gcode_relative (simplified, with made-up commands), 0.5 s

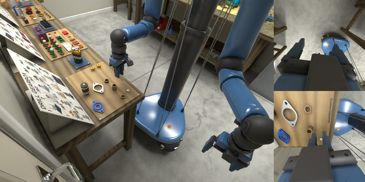R 366 -191 902, 0 -1 -100, -100 -1 0, 22. L 476 404 924, 0 0 -100, 0 -100 0, 94. Base. Camera 832 242 1484, -56 -36 -75, -61 79 7

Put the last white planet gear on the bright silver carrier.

T1 G91 G1 X-0.3 Y61.5 Z-38.6 A-0.2 B0.0 C-8.8 S22.1
